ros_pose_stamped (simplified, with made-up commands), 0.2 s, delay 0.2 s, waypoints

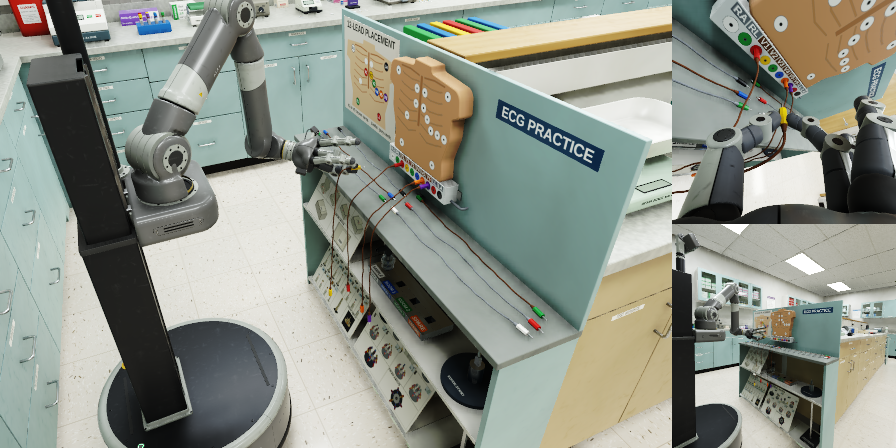R 581 29 892, 78 -59 -19, -22 -54 81, 5, tips 0 -16 175, 30 99 175, 0 12 178, -30 95 176. Base. Camera 5 -1159 1580, 33 76 -56, 91 -42 -2
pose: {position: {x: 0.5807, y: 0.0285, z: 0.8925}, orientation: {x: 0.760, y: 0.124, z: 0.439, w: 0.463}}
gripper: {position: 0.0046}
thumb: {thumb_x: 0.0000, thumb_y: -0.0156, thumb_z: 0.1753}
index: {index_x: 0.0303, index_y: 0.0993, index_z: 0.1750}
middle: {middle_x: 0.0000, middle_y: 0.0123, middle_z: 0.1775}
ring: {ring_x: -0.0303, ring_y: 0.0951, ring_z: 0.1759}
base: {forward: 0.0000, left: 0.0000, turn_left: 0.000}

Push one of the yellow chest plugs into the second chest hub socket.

pose: {position: {x: 0.6489, y: 0.0046, z: 0.8669}, orientation: {x: 0.744, y: 0.195, z: 0.442, w: 0.461}}
gripper: {position: 0.0000}
thumb: {thumb_x: 0.0000, thumb_y: 0.0112, thumb_z: 0.1613}
index: {index_x: 0.0303, index_y: 0.0992, index_z: 0.1750}
middle: {middle_x: 0.0000, middle_y: -0.0276, middle_z: 0.1526}
ring: {ring_x: -0.0303, ring_y: 0.0949, ring_z: 0.1760}
base: {forward: 0.0000, left: 0.0000, turn_left: 0.001}
